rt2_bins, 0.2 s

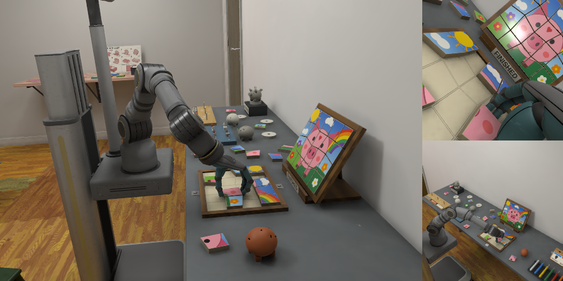R 355 -417 21, 0 1 -100, 99 12 0, 44, tips 14 9 104, 20 65 106, 5 65 105. Base. Camera 259 -1147 420, 6 94 -33, 100 -8 -5

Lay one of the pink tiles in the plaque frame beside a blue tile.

0 128 128 130 128 128 128 108 128 126 128 128 129 128 128 129 128 128 128 128
